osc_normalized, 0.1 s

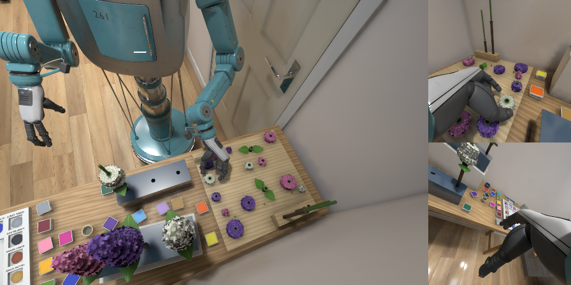R 416 -162 171, 0 0 -100, 100 0 0, 96, tips 15 -12 123, 21 106 124, 4 106 125. L 482 336 46, 62 -17 -77, -27 -96 0, 31, tips 15 -15 124, 15 -79 125, 6 -44 74. Base. Camera 712 289 761, -45 6 -89, -6 99 10

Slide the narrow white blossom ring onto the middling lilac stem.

[0.000, 0.000, 0.000, 0.000, 0.000, 0.000, -1.00, 0.000, 0.000, 0.000, 0.000, 0.000, 0.000, 0.000, 0.000, 0.000, 0.007, -0.001, -0.033, 0.000, 0.000, 0.000, 0.40, -0.001, -0.022, -0.001, 0.000, 0.020, 0.000, 0.000, 0.000, 0.000, 0.000, 0.000, 0.000]
